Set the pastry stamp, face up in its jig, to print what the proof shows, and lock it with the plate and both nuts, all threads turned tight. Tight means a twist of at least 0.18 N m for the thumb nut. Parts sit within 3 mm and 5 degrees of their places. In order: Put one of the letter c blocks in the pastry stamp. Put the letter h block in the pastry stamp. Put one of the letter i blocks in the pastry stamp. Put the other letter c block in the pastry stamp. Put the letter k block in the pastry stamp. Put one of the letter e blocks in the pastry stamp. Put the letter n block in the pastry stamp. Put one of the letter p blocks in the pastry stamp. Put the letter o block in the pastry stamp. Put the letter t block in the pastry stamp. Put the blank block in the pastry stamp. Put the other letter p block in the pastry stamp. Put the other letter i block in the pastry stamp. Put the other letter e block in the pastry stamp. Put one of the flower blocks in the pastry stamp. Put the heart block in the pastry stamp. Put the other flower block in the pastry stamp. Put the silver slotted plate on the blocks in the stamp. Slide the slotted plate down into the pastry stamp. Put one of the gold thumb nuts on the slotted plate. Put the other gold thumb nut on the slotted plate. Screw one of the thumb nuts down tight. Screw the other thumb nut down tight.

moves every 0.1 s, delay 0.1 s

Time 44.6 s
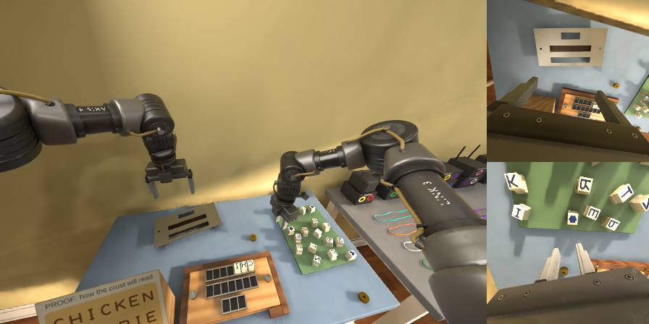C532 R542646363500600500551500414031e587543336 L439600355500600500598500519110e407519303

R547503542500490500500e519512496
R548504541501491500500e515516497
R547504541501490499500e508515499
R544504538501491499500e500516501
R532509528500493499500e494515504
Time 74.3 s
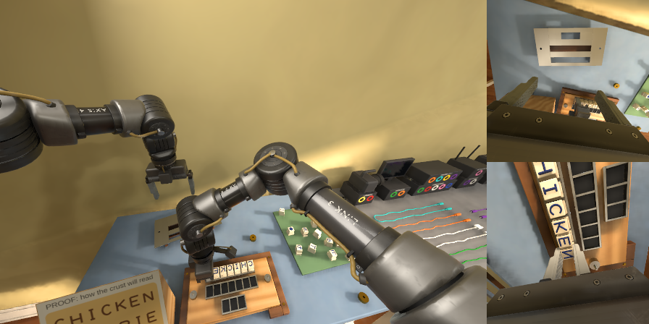C532 R470654316501600501520500402021e520554331 L439601355500600500598500519110e408519303

hold
hold
hold
hold
R500492500
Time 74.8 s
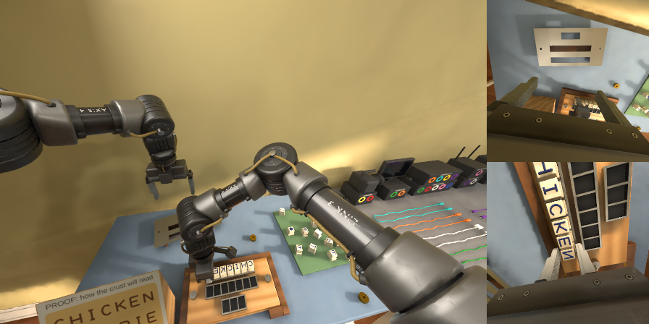C532 R470654316501600500519500402031e520555330 L439601355500600500598500519110e408519303

R500479500e502482500
R510472502500497500500e512475504
R528475507500493500500e528475510
R545485512500489500500
R557495516500485500500
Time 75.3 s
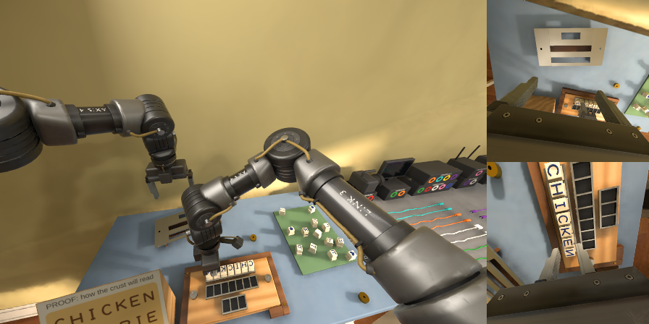C532 R480643319501600501528501404031e531544334 L439600355500600500598500519110e408519303

R562502516499483500500
R563503517499483500500
R563503516500483500500e561493507
R563502516500483499500
R563502516500483499500
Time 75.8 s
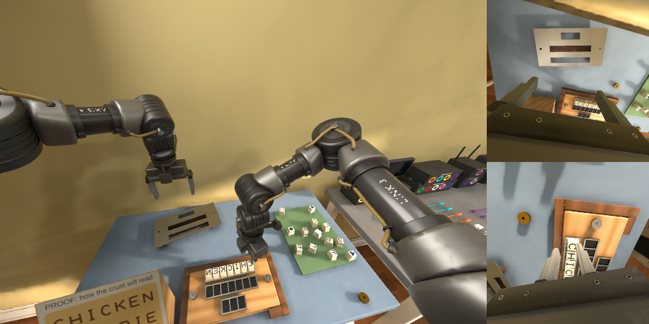C532 R512644327500600500556500417031e561542339 L439600355500600500598500519110e408519303

R563503516500483500500
R563503517500484500500e563498490
R563503517500484500500e565502485
R562503516500483500500e565509481
R562503516500483500500e565514476
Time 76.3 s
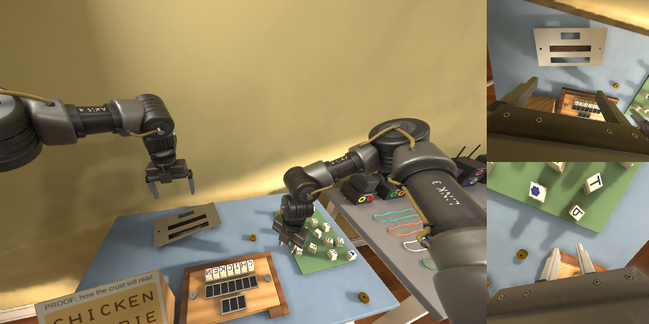C532 R544646336499600500578500437031e596543333 L439600355500600500598500519110e408519303

R562503517500483499500e560514473
R563503516500483499500e552510471
R562502517501483500500e547507469
R560502516501483500500e542509469
R551506513501486499500e530511476
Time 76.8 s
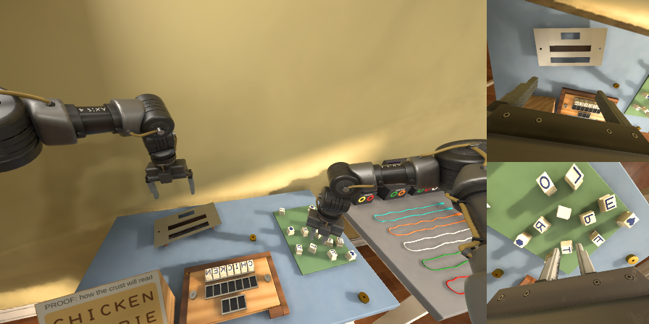C532 R577647344499600500593501463031e623549318 L439600355500600500598500519110e408519303

R535512509500490499500
R519513505500494500500
hold
hold
hold
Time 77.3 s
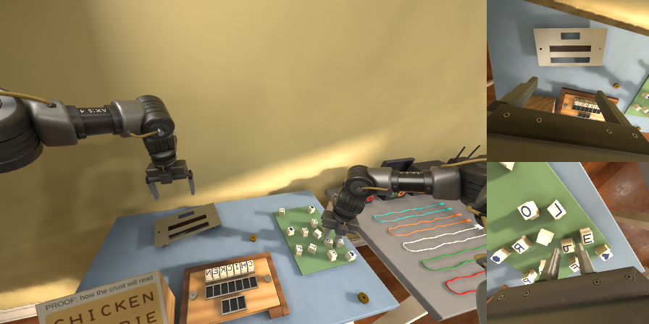C532 R586652347499600500596501472031e628552314 L439601355500600500598500519110e408519303

hold
R500500500
R500501500
R500507500
R500512499
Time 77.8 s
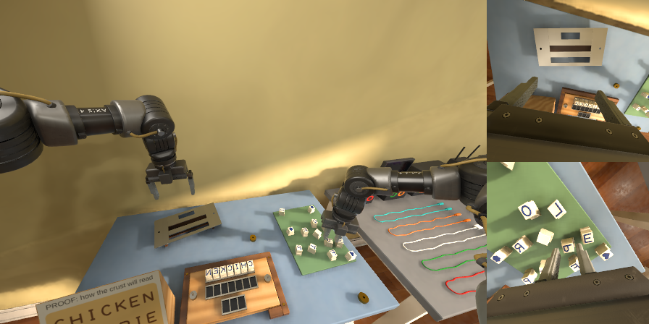C532 R586653347499600500596501472031e628553314 L439601355500600500598500519110e408519303

R500515499
R500513500
R500508499
hold
hold
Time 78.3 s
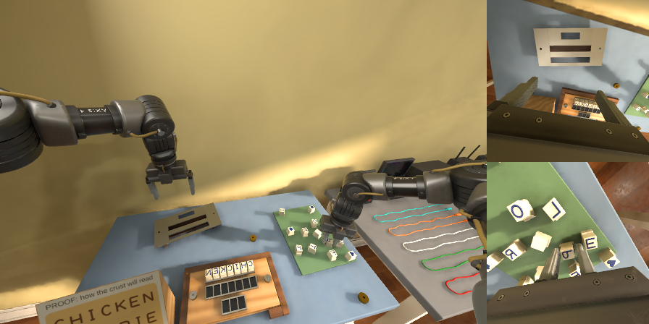C532 R586658347500600500596500472031e627555315 L439601355500600500598500519110e407519303

hold
hold
R500500500500500500469
hold
hold
hold
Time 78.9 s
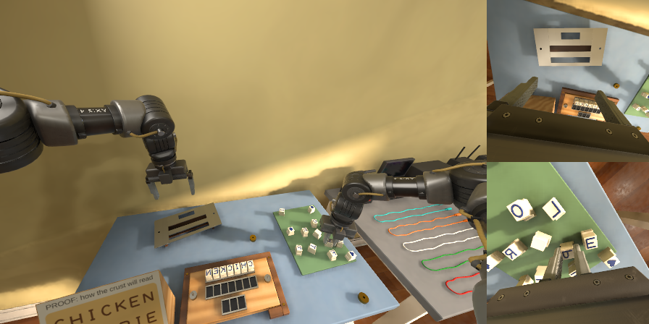C532 R586658347500600500596500472021e627555315 L439601355500600500598500519110e408519303

R500497500
R500486500
R499473500
R496464498500502499500
R490464495500504499500
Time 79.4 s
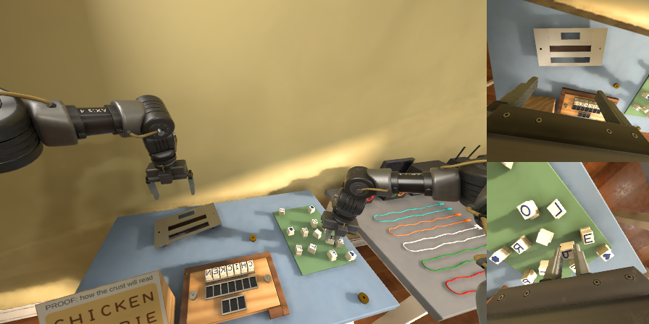C532 R586649346500600501596500471021e628551313 L439601355500600500598500519110e407519303

R471475487500511499500e489485509
R452488479500518499500e476490521
R442497475500522499500e463495530
R440499474501524500500e458498531
R439500473501524500500e449499533
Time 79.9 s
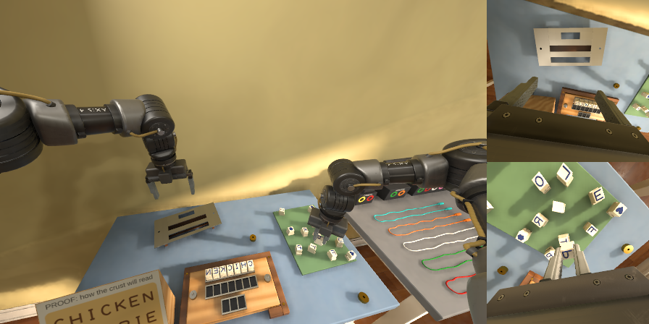C532 R563641336502600502583500444021e615546323 L439601355500600500598500519110e408519303

R440501473501524500500e443500532
R440500473501524500500e434500530
R439500473501525500500e428500526
R439499474501524500500e426497521
R440500473502524500500e419490514
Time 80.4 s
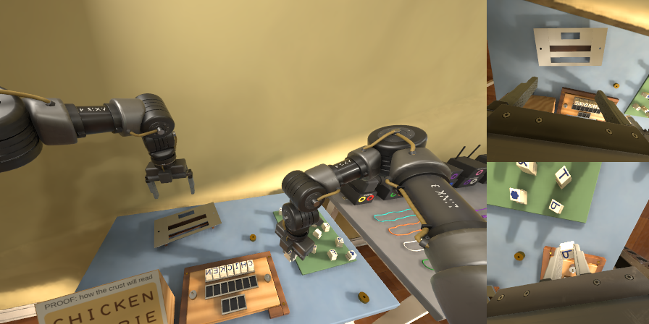C532 R532641322504600503552501415021e580545338 L439600355500600500598500519110e408519303

R442500474502524500500e419489506
R444501474502523500500e424495500
R458505481501517501500e447504497
R474510488501511501500e468510498
R488508495500506501500
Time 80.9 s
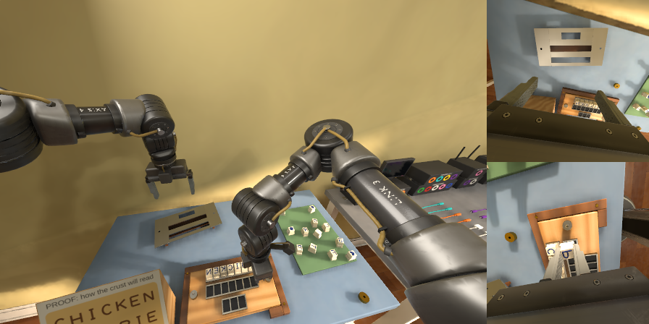C532 R508644312505600505521504402021e548545339 L439600355500600500598500519110e408519303

hold
hold
hold
R500509499
R500519500
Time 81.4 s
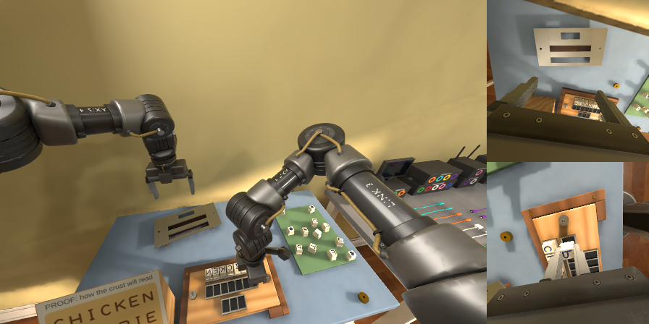C532 R507646311505600505519504402021e546547339 L439600355500600500598500519110e408519303

R501519500
R501513501
R500507499
R499505498499500501500
R499504499497500503500
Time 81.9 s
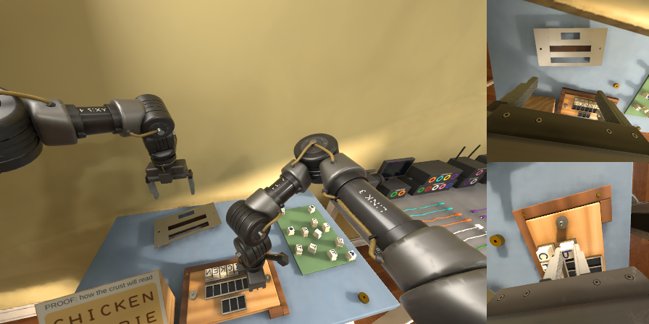C532 R507652311504600504519503402021e546553339 L439600355500600500598500519110e408519303

R501505502496500504500
hold
R500501501499500501500
hold
hold
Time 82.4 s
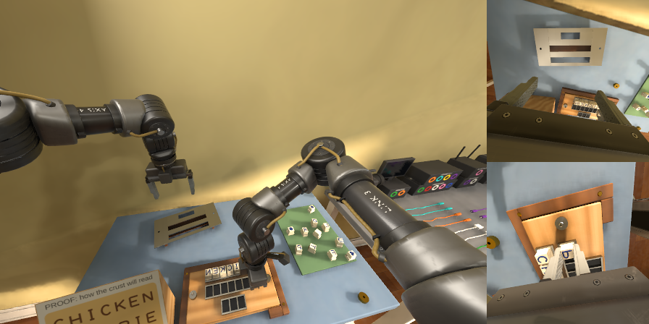C532 R507654311501600500520500402021e551555340 L439600355500600500598500519110e408519303

R500500500500500500510
hold
hold
hold
hold
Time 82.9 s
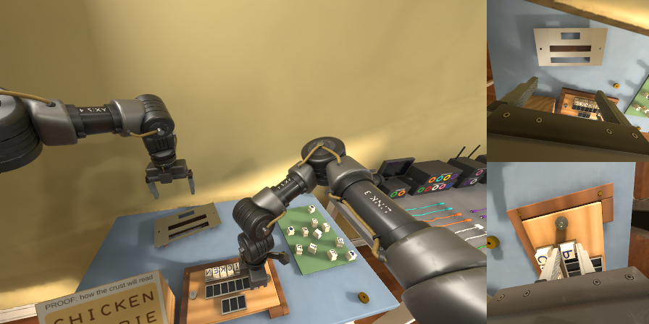C532 R507654311501600500519500402031e551555340 L439600355500600500598500519110e408519303

hold
R500493500
R500480500
R508473506500501500500
R522475517500502500500
R536485528500504500500e548484499
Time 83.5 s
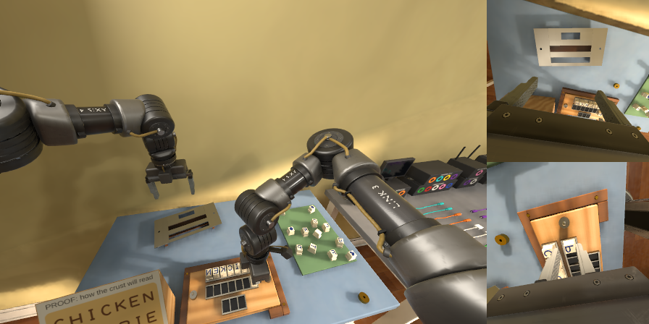C532 R511645315501600500518500402031e558547340 L439600355500600500598500519110e408519303

R546495536500505500500e559491497
R550502540500505500500e563497494
R550505541500505500500e558501490
R550504541500506500500e555501487
R550503540500506500500e550501485
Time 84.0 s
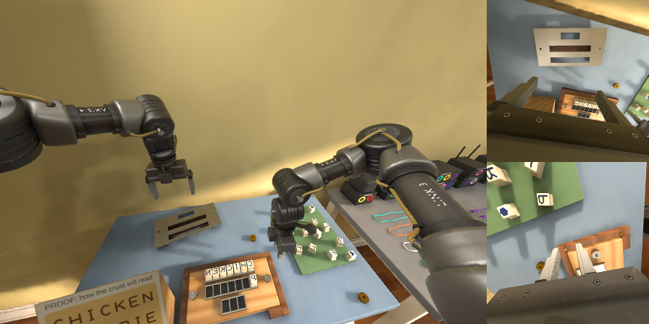C532 R535644335500600500509500400031e588545336 L439600355500600500598500519110e408519303

R550503540501505500500e542501485
R550505540501505500500
R550504540500506499500
R550504540500506499500
R550503540501505500500
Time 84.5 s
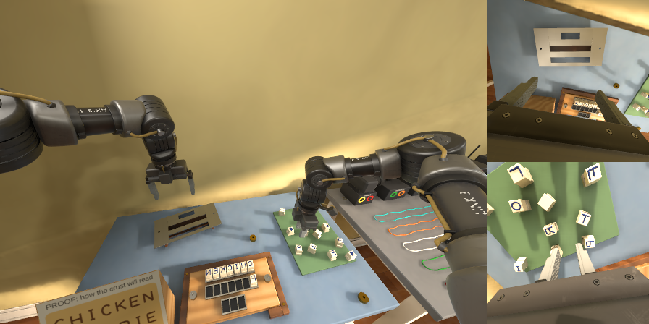C532 R561647356500600499499499400031e606547329 L439601355500600500598500519110e407519303

R549504539501505500500e514501492
R541507533500505500500
R527511523
R514512512501502499500e500513501
R505507505
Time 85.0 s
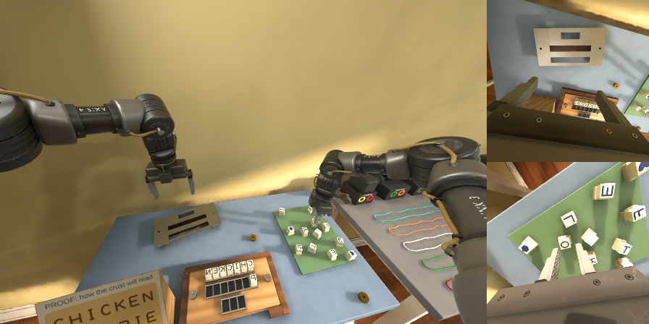C532 R579651370500600499492499400031e610550327 L439600355500600500598500519110e408519303

hold
hold
hold
hold
R499506500
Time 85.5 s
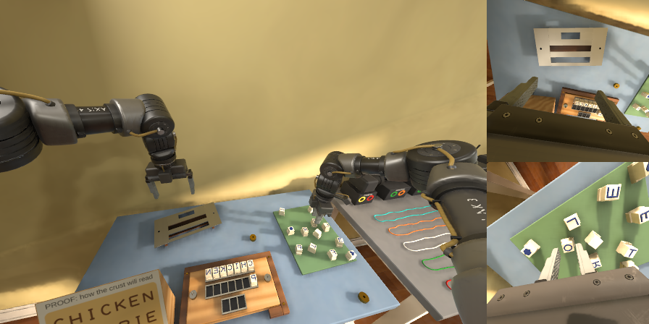C532 R580651370500600500492500400031e610551327 L439600355500600500598500519110e408519303

R499513500
R499516499
R500513499
R500507499
hold
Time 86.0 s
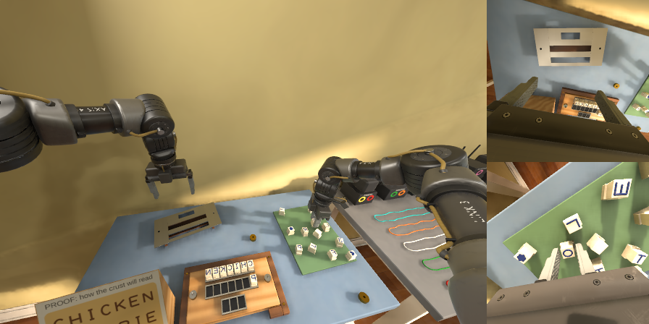C532 R580657370500600500492500400031e609555328 L439600355500600500598500519110e408519303

hold
R500500500
R500500500500499500469
hold
hold
hold
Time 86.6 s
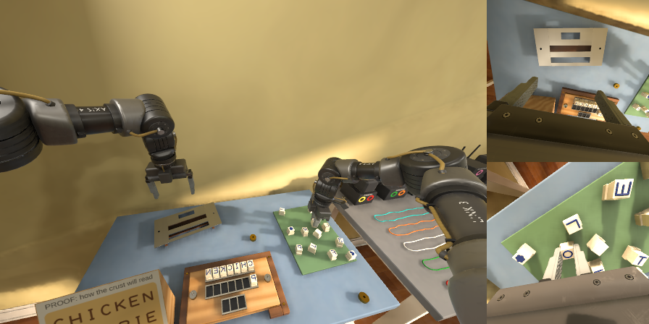C532 R580657370500600500493500400021e609555328 L439600355500600500598500519110e408519303

R500497500
R500486500
R499473500
R497465497
R491464493
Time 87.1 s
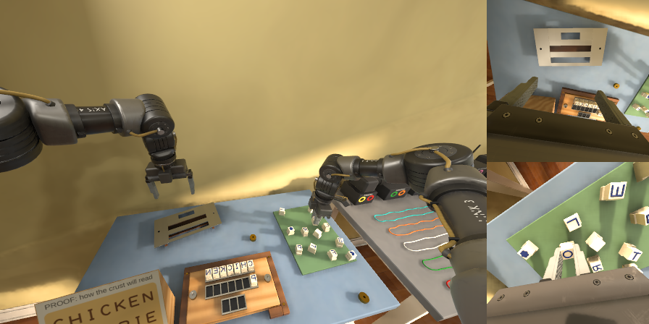C532 R579650370500600501493501400021e611549326 L439600355500600500598500519110e408519303

R475475481500498500500e498481499
R460488470500496499500
R450496462500495499500
R448499461500495499500
R447500460500494500500
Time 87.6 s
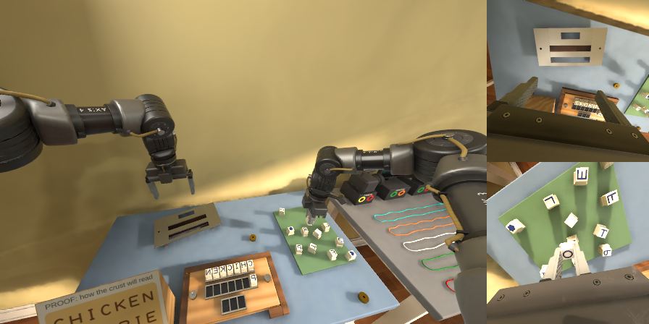C532 R562641357502600501498501400021e606544329 L439600355500600500598500519110e408519303

R449501460500494500500e468499515
R448500460501495499500e460496517
R449500461501495499500
R448499461500495499500
R448500461500495499500
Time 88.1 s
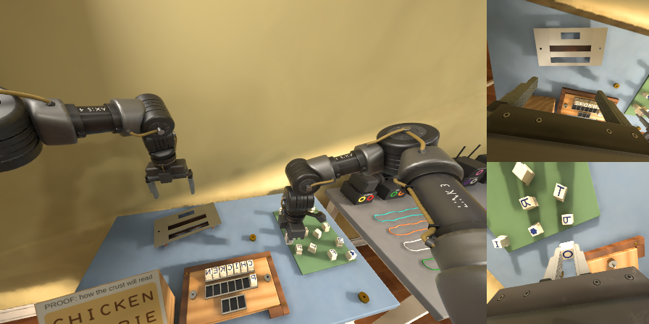C532 R536641337503600503508503400021e584544337 L439600355500600500598500519110e408519303

R449500461500495499500
R449500461500495500500e433499505
R449499461500495500500
R452501463501495499500e432495496
R464506472500496499500e444495492
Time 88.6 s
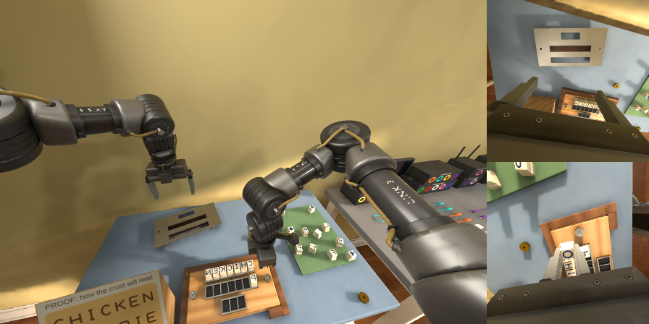C532 R509642316504600504517504401021e549544339 L439601355500600500598500519110e408519303

R477510483e465499494
R490508492500499501500
hold
hold
hold
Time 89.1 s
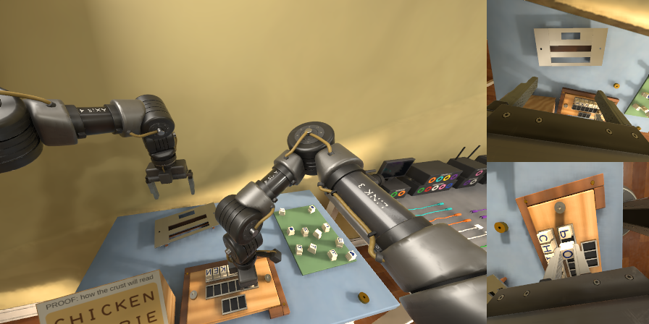C532 R501645310504600505520504402021e540544337 L439601355500600500598500519110e407519303

R500509500500500499500
R500518500
R500519501
R500513501
R500507499500500501500
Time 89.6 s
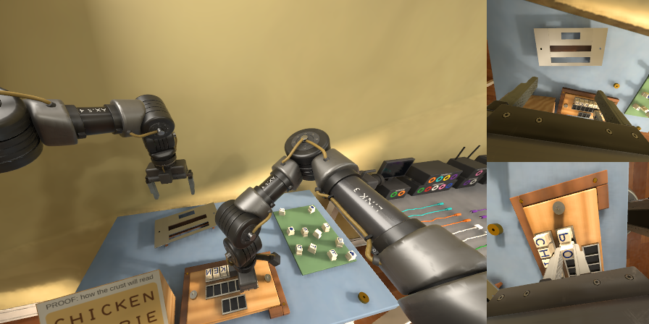C532 R501651310505600505520504402021e539550337 L439601355500600500598500519110e408519303

R500504498499500502500
R500504499497500503500
R501505501496500504500
hold
R500501501499500501500
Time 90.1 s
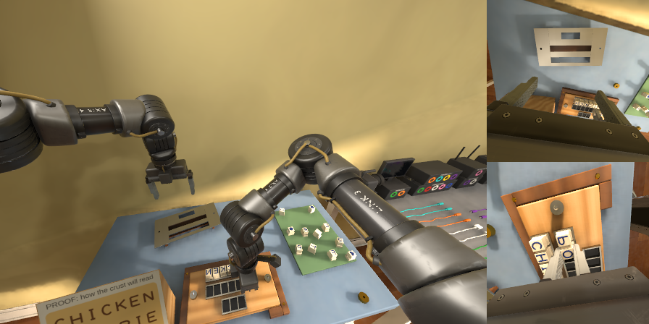C532 R501654310500600501520501402021e544553339 L439601355500600500598500519110e408519303

R500500500
hold
R500500500500500500510
hold
hold
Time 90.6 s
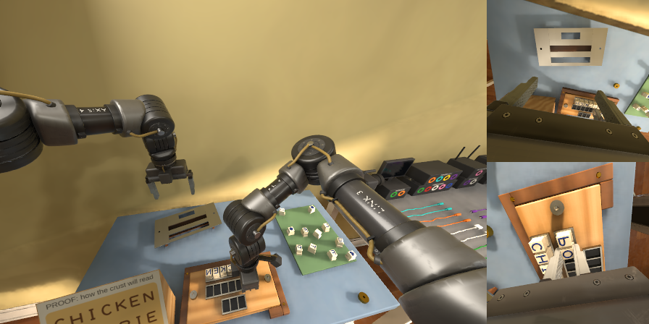C532 R501654310500600500520500402023e545553339 L439601355500600500598500519110e408519303

hold
R500497500
R500485500
R504473501500498500500
R521474509500492500500
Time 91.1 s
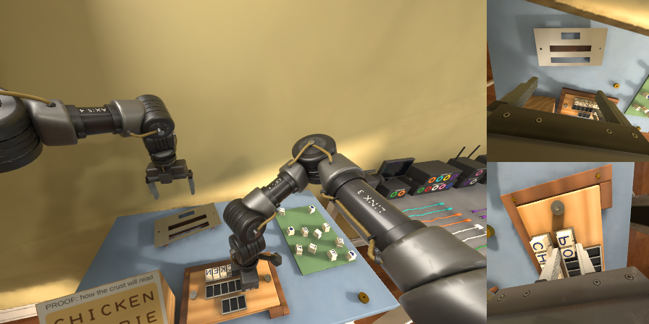C532 R501650310500600500520500402031e546549339 L439601355500600500598500519110e408519303

R539483517500486500500e544480502
R555494525500481500500
R560501528500479500500
R563505529500477500500
R563505528500477500500e572499487
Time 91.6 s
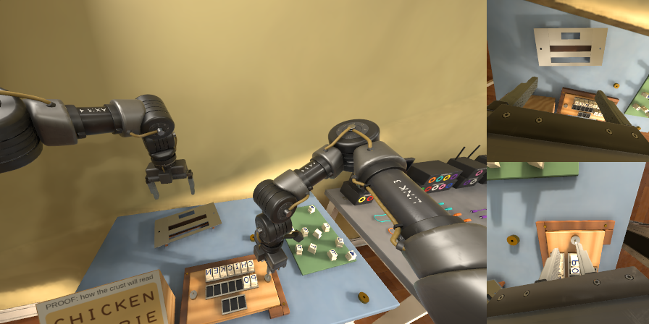C532 R524644321500600500547500412031e577544338 L439601355500600500598500519110e407519303

R563505528500477499500
R562505528500477499500
R562505528500477500500e566513472
R560506527500478500500
R545511520501483500500
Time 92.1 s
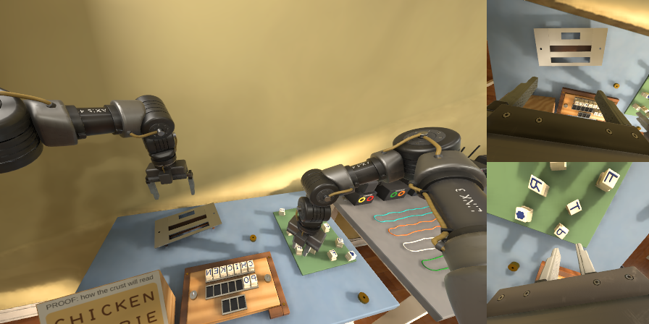C532 R557647336500600500578500437031e611547326 L439600355500600500598500519110e408519303

R528513513501488499500
R512510506
hold
hold
hold
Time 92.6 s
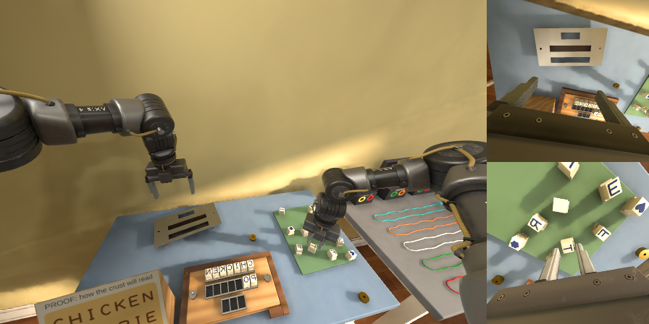C532 R568651341501600500586500449031e616549323 L439600355500600500598500519110e408519303

R500506499e502507500
R499513499e503515500
R499516499e500517501
R499514500
R500507500
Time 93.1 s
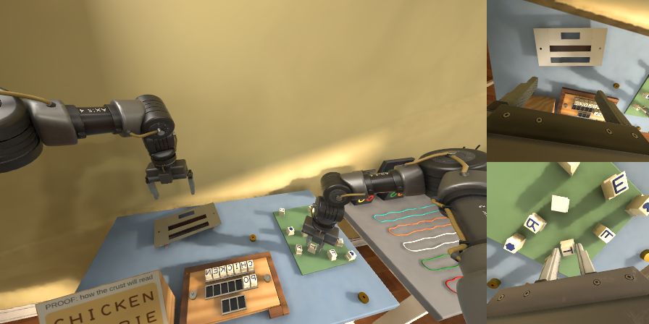C532 R567656340501600500586500449031e615555324 L439600355500600500598500519110e408519303

hold
R500500499
R500500500500499501500
hold
R500500500500500500500
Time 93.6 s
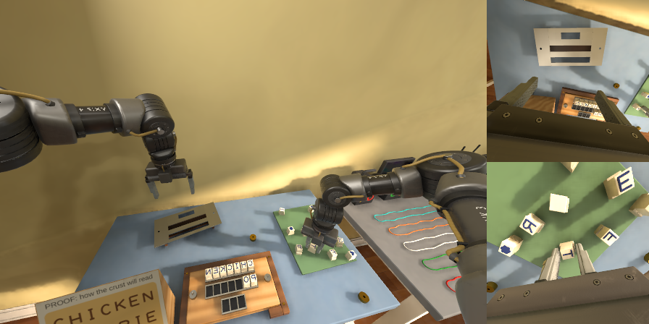C532 R567657340500600500586500450031e616555324 L439600355500600500598500519110e408519303

hold
hold
R500499500500500500469
hold
hold
